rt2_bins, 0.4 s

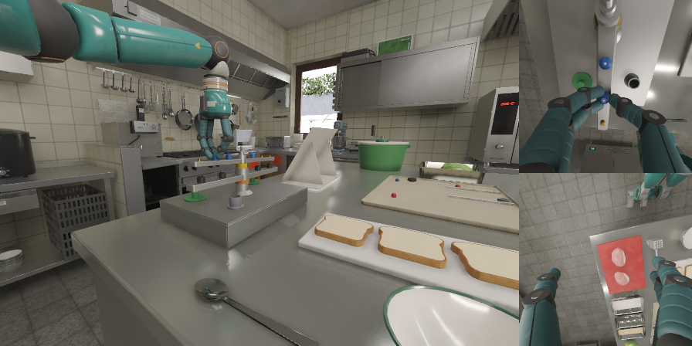R 385 -456 445, 0 0 -100, 0 100 0, 126, tips 0 -75 146, 12 74 147, -12 74 147. L 476 524 184, -2 2 -100, 17 -99 -2, 5, tips 0 12 145, 12 -10 146, -12 -10 146. Base. Head 45 10. Camera 174 66 228, 70 70 -17, 71 -71 0

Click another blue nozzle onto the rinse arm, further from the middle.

0 128 128 128 128 128 128 0 128 128 128 128 128 128 128 128 128 128 130 118 128 128 123 255 128 128 128 128 127 128 128 128 128 128 128 128 128 128
